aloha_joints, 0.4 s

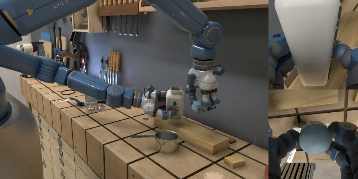R joints 10 51 -15 65 0 54 87, 600 -349 177, 11 9 -99, -28 -95 -12, 32, tips 0 -27 115, 15 28 117, -15 27 117. L joints 19 108 61 71 -41 -16 -5, 641 -204 115, 66 -73 -14, -70 -54 -47, 37, tips 0 29 115, 16 -30 117, -15 -30 117. Torso joints 340. Camera -39 -761 422, 64 72 -27, 75 -66 0
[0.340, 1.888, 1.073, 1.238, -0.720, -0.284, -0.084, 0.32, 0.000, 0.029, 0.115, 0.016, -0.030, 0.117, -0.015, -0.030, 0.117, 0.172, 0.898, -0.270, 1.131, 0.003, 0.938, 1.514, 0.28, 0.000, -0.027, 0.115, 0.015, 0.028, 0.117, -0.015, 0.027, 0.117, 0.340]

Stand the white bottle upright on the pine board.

[0.317, 1.940, 1.228, 1.097, -0.669, -0.067, 0.050, 0.19, 0.000, 0.009, 0.105, 0.016, -0.011, 0.108, -0.015, -0.011, 0.109, 0.223, 0.812, -0.089, 1.224, -0.102, 0.877, 0.980, 0.15, 0.000, -0.009, 0.106, 0.009, 0.009, 0.108, -0.009, 0.009, 0.108, 0.340]
